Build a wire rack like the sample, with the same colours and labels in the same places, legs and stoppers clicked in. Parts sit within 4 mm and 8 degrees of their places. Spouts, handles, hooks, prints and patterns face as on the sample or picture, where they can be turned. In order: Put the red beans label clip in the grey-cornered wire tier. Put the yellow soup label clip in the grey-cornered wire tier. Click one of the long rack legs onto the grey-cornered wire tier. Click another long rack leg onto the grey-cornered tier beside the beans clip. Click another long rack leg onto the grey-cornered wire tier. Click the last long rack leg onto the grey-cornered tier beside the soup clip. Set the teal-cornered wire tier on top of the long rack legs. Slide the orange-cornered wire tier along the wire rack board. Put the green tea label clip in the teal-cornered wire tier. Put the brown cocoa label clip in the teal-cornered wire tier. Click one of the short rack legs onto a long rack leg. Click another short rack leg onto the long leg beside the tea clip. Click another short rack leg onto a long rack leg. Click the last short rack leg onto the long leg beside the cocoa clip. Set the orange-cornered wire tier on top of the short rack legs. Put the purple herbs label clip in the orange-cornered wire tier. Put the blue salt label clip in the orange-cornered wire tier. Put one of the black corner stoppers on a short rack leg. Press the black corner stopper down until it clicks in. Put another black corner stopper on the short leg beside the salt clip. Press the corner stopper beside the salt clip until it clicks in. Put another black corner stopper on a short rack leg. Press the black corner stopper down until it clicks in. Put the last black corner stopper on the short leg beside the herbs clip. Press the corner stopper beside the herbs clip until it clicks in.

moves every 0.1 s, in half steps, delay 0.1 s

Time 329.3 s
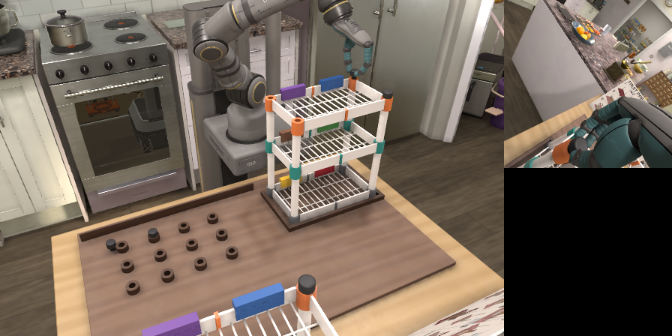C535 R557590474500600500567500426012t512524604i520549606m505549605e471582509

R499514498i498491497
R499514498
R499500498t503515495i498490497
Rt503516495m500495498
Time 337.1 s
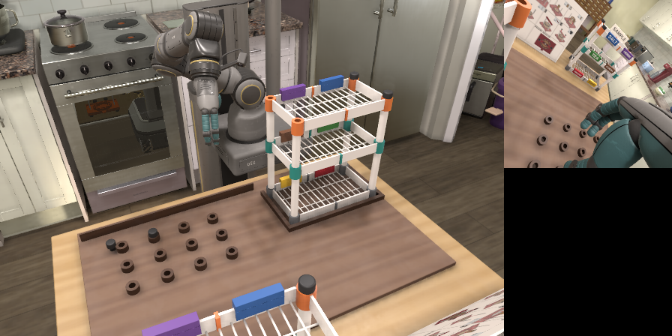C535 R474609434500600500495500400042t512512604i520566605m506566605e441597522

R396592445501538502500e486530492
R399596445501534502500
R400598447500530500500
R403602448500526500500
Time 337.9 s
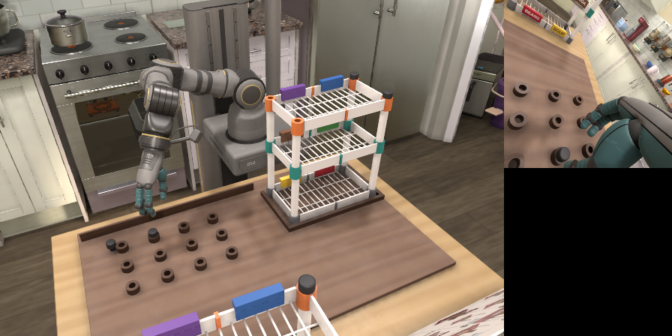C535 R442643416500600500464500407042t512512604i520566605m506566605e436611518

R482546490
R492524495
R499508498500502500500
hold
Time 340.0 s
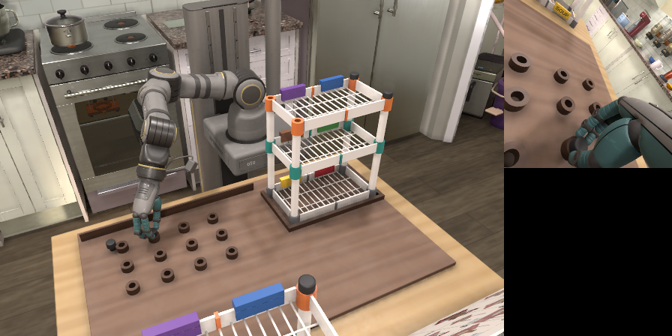C535 R440656415500600500463500407016t513523605i520552606m506551606e434615518

hold
R502498499t501512497m500497498
R502492499t501511497i499493498m500496498
R502482499
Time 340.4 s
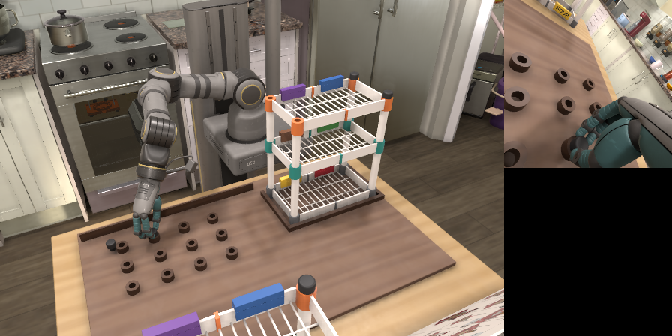C535 R440656415500600500463500407013t512526604i520551606m505552605e434615518

R502464499e503494498
R504446500
R519422500500498500500
R540402503500496500500
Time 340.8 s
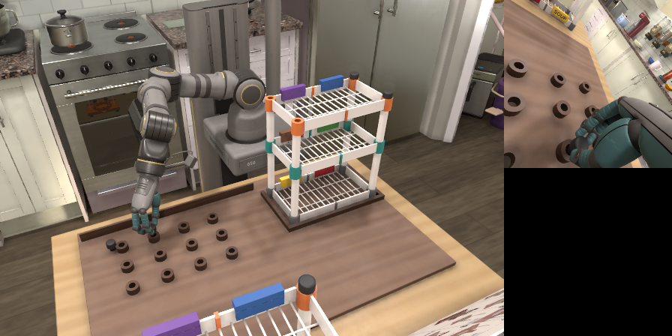C535 R440650415500600500463500407013t512526604i520551606m505552605e435613517

R565390506500492500500e522454491
R586388509500486500500e526454488
R601390510500480500500e528458485
R608394510500474500500e533458481
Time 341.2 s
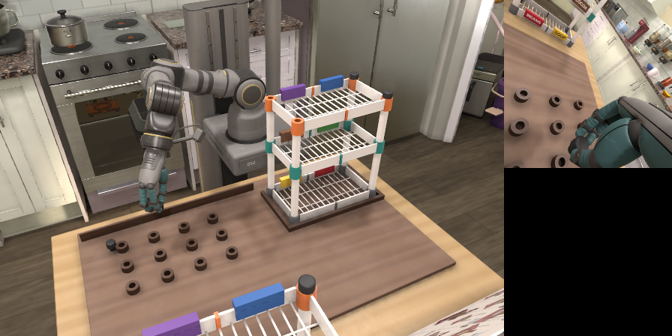C535 R450633416500600500468500405013t512526604i520551606m505552605e439605516

R611396510500470500500e536460478
R611398510500468500500e541462474
R611398510500466500500e544464472
R611398510500466500500e551464468
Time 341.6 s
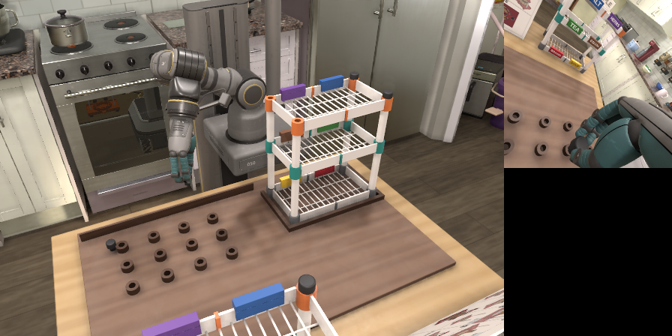C535 R465618418500600500481500402013t512526604i520551606m505552605e444601513

R611398510500464500500e557462464
R611400510500464500500e565462461
R613400511502466499500
R615402510502468499500
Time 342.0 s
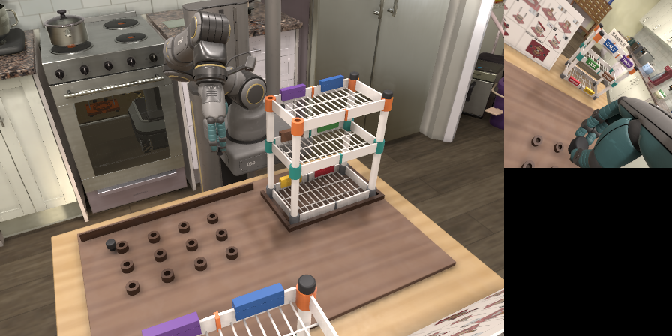C535 R485600420500600500503500400013t512526604i520551606m505552605e456593506

R621408511500472500500
R623420512500476500500
R621446511500482500500
R611474510e568488481
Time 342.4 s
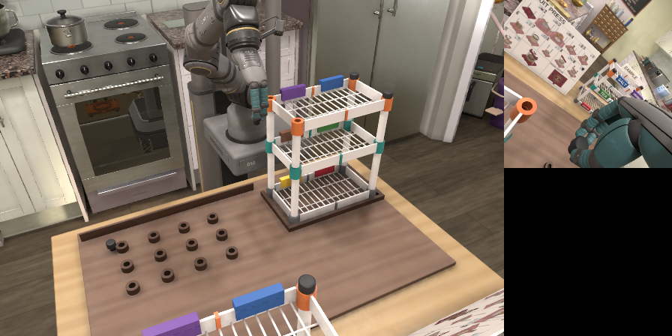C535 R502587422500600501517501401013t512526604i520551606m505552605e468588503

R584506509500494500500e527502487
R555528505
R528528503
R512518500499500498500t502511497i499492497
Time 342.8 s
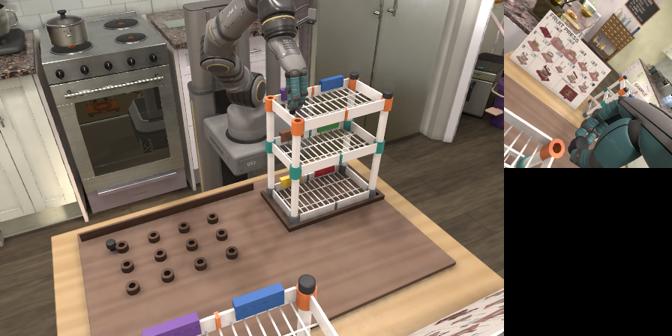C535 R518586424500600501522501402013t512526604i520551606m505552605e475587500

hold
hold
hold
R500500500
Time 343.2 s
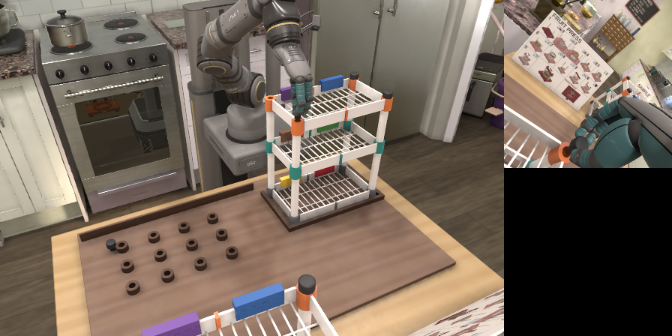C535 R519588424500600500522500403013t512526604i521550605m505552605e474588500

R501502502
R500504504501500502500
R500506504t502513496m500495498
R501508502
R500510500
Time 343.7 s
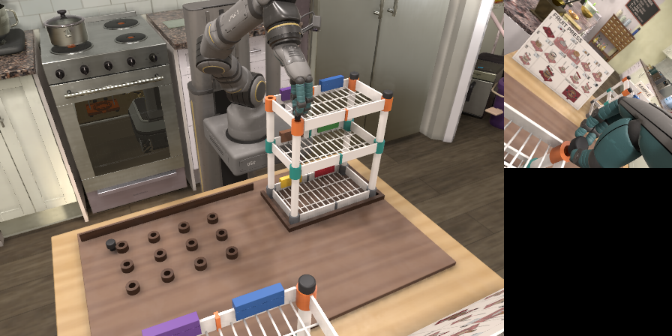C535 R519588425500600501522501403012t512526604i521550605m505552604e473588500

R500510500
R500512500
R500512500
R500514500
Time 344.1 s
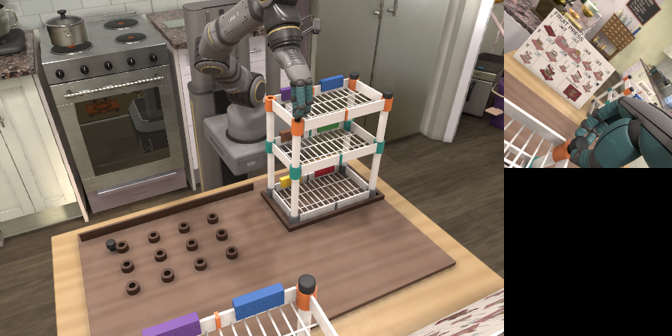C535 R519590425499600501522501402012t512526604i521550605m505552604e472588501

R500514500
R500516500
R499514498
R500500500
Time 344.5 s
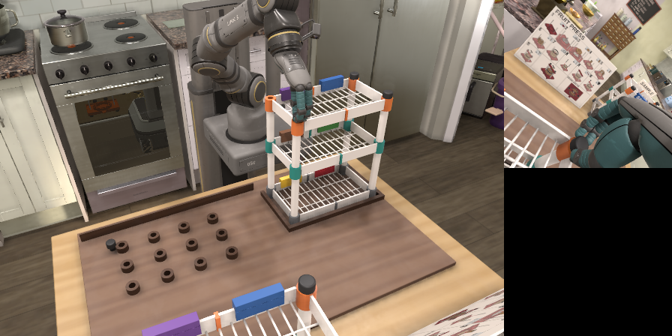C535 R519592425500600500522500402012t512526604i521550605m505552604e470589501

Rt503515496i497491497m500494498
hold
hold
hold
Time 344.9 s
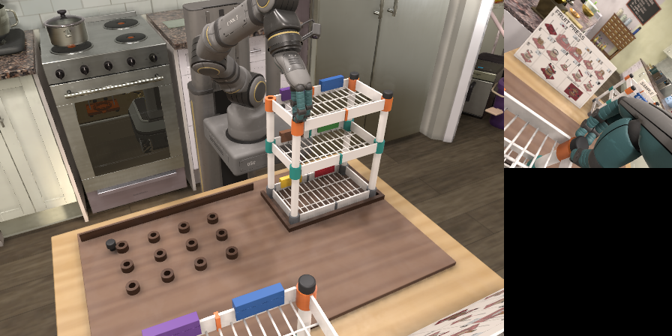C535 R519592425500600501522501402012t513526604i520551605m506552605e471588501

hold
Rt502514496i499491497m499495498
R501502497t501507498i499496499m500497499
Rt500499500i499500500m501500500
Ri500501500m500501500
Rt500499500i500502500m500502500
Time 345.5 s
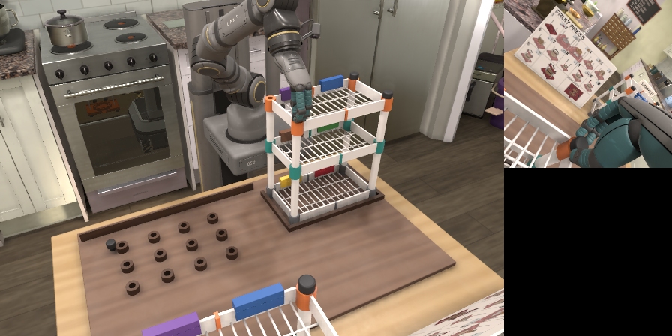C535 R519592425500600501522501403015t512524605i520552606m506552605e471588501

Rt500499500i500503500m500503500
R499500498t500497500i500504500m500504500
Rt500494500i500507500m500506500
Rt500496500i500505500m500504501
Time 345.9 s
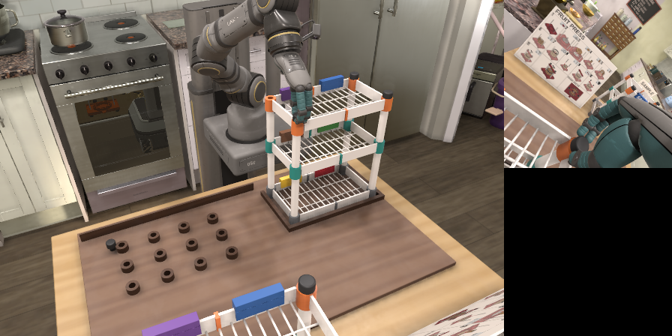C535 R519592425499600501522501403020t512522605i520555606m506556605e471588501

hold
hold
R500494500
R498486501
R498478501499500498500
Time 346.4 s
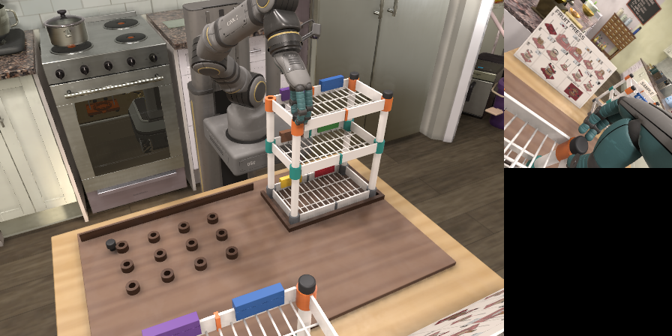C535 R519591425499600501522501403027t512519605i520559606m506559606e471588501

R497474499
R497478499
hold
hold
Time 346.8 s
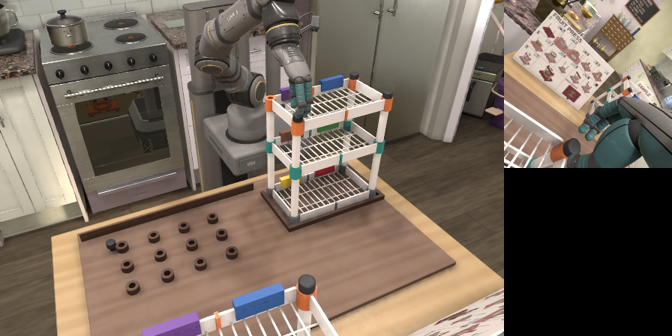C535 R519588425500600500522500403027t512519605i520559606m506559606e473587501

hold
Rt501502500i500498500m500498500
R500500500498500501500t501507500i500494500m500494500
R501500502
R501502502t500506500i500494500m500494500
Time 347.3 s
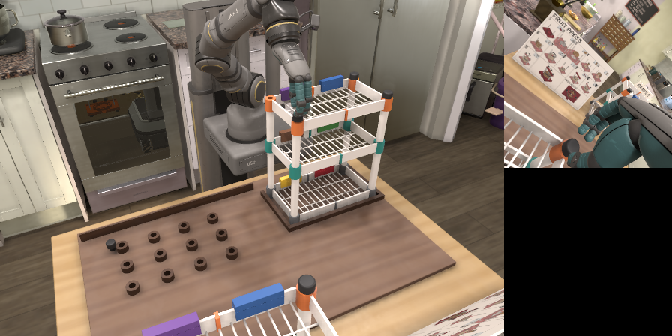C535 R519588425500600500522500403018t513524605i520555606m506555606e473587501

Rt500505500i500493500m500494500
R500504500t500505500i500494500m500494500
R500504500t500505499i500495499m500495499
R500506500t500504499i500497499
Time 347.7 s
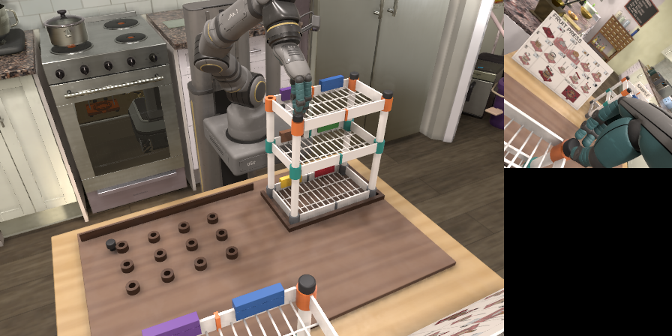C535 R519588425500600499522499403006t513530605i520548606m506548606e472587501

R500508500t500508497i499495498m499496498
R499512498t500501500i500499500m499499500
R499514498t500503499i500498499m500498499
R499516498t500505498i500498499m500497498
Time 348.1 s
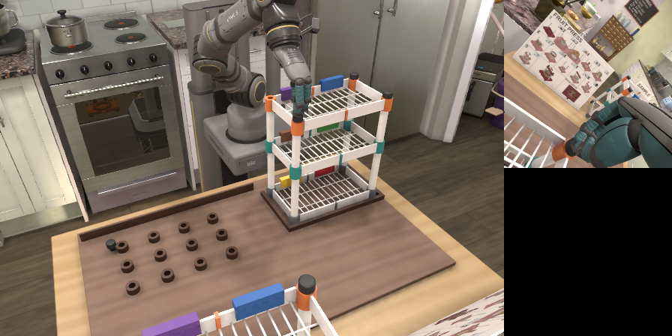C535 R519589425500600499522499403000t513534603i519545604m505545604e471587502

R499520498t501507497i499497499m500496498
R499524498
R501528497
R498532497m500499500
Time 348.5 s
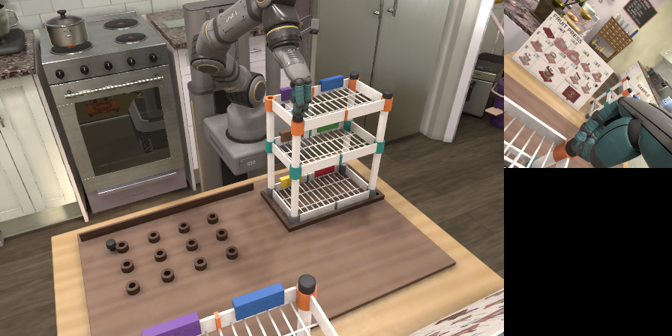C535 R519589426501600498522498403000t513535603i519545604m505543603e470587502

R500536496
R500542496
R500502496503500501500
hold
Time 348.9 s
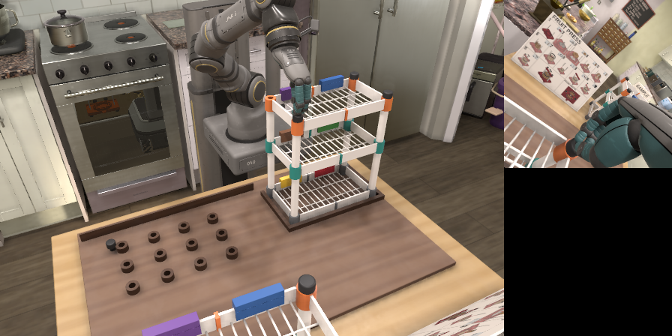C535 R519590426501600497522497403000t513535602i519545604m505543603e470587502

R501502494500500500500
Rt501505499
hold
hold
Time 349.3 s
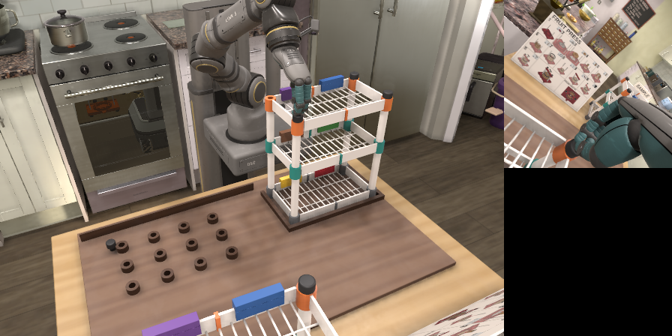C535 R519589425501600497522497403000t513536603i519544604m505543604e470587502

Rt501504499i500499500m500499500
R501502497t500496500i501506501m500507501
R501500497t500483502i502516502m500515502
R501496497t500477502i502520501m501518501
R502482499t500478501i500517500m500518500
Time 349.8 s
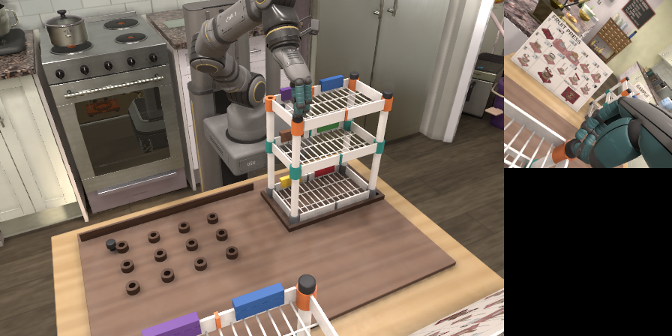C535 R519590425501600497522497403011t513528604i520553606m505552605e470587502

R497462499t500488500m500511500
R482448497
R461446494
R429466488500502500500
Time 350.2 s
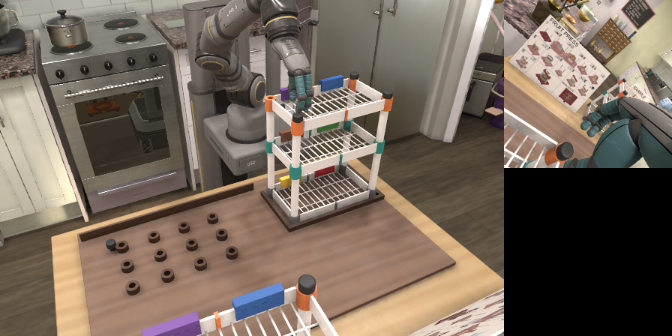C535 R517583425501600497522497403041t513512604i520566605m506566605e475585502

R399494483500506500500e468508506
R379526482500512500500e434520511
R371550480500518500500e416528517
R374568480501524502500e413530524
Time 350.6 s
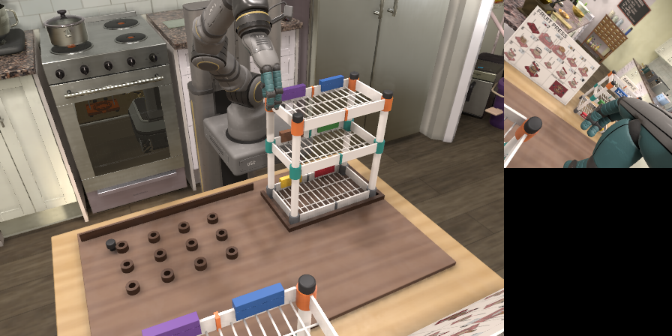C535 R503583422501600498519497402041t513512604i520566605m506566605e471586503

R377578481501528502500e418532528
R379584482501530502500e426532528
R381586480501532502500e434534527
R381586480503534501500
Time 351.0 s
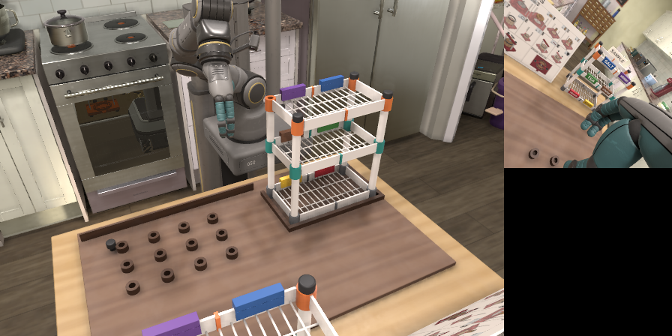C535 R483595419500600498504498400041t513512604i520566605m506566605e457591507

R384586481502534499500
R382586482502536499500
R382586482500536500500e462532515
R381586480501536502500e469534510
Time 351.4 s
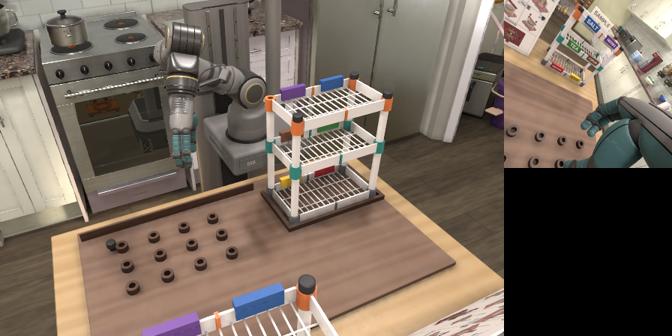C535 R461611415500600499482499402041t513512604i520566605m506566605e447597511

R381586480501534502500e473538503
R383586479501532502500
R382586482500530500500
R382586482500526500500
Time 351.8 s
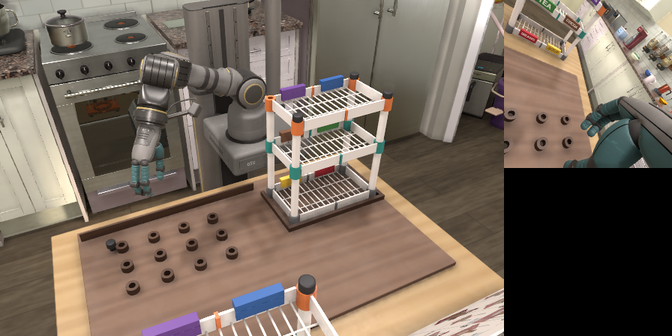C535 R444623412500600499466499406041t513512604i520566605m506566605e444602512

R384588481500522500500
R391592481501516502500e488548484
R404594483501512502500e489552483
R429584488e490548488
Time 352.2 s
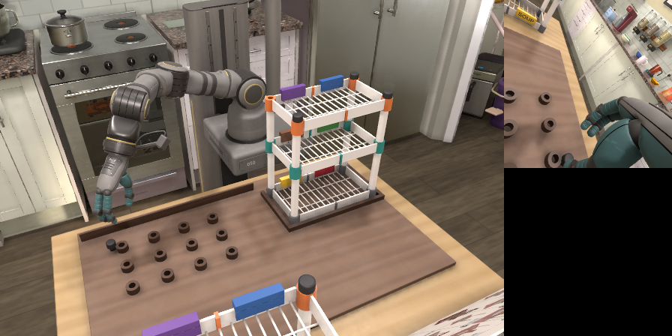C535 R426638409500600500455500411041t513512604i520566605m506566605e442608510

R454570494
R479544497
hold
hold
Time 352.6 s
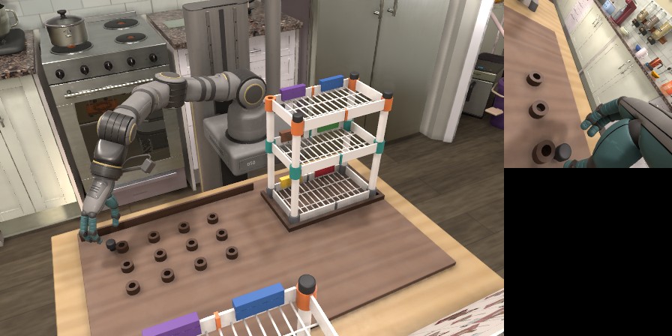C535 R418649408500600500453500412041t513512604i520566605m506566605e440615509

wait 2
R503512501t500506500i500495500m500495500
R503528501499500498500
R503540501m500495500
R503540501t500504500i500496500m500495500
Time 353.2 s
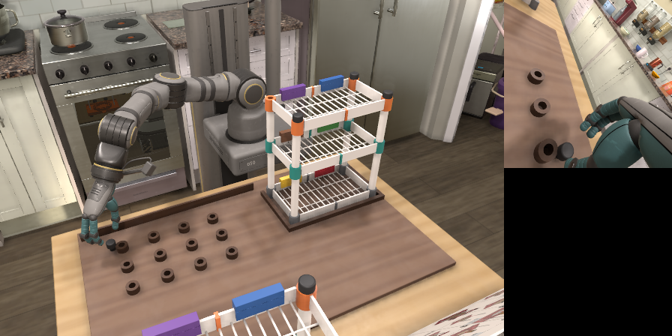C535 R418652408500600500453500412033t513516604i520562605m506562605e439616509

R503530501t500504500i500496500m500495500
R503518501i500496500m500495500
R502508499t500504500i500496500m500495500
Rt500504500i500496500m500495500
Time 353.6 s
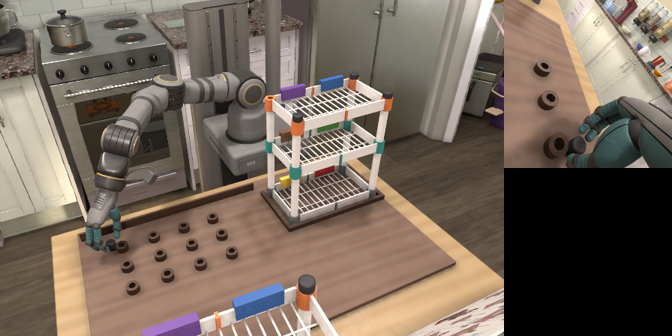C535 R418656408500600499453500412024t513520604i520557605m506556605e438617510

Rt499504500i500496500m500495500
Rt499504500i500496500m500495500
Rt500504500i500496500m500495500
Rt500499500i500496500m500500499
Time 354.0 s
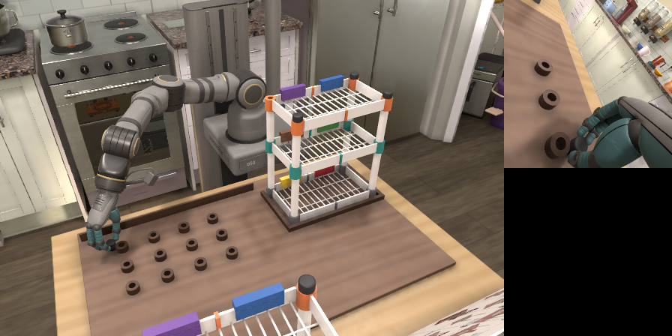C535 R418657408500600499453500412016t513524605i520553605m506552606e438618510

Rt500501500i500499500m500498499
Rt500507498i500498499m500496498
Rt501514496i499497498m499494498
hold
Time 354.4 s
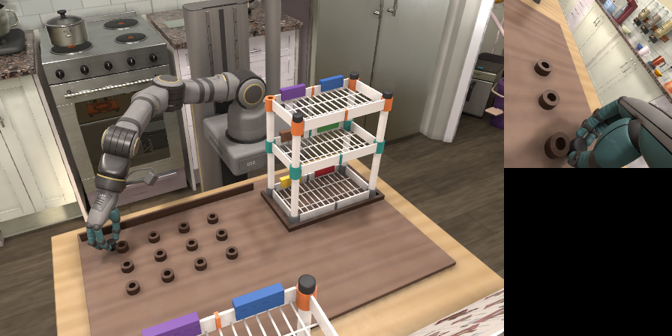C535 R418657408500600499453500412015t513523605i520551605m506551605e438618510

R502490499t501511497i499496499
R500470500m500494498
R506444501
R516418506e509470499
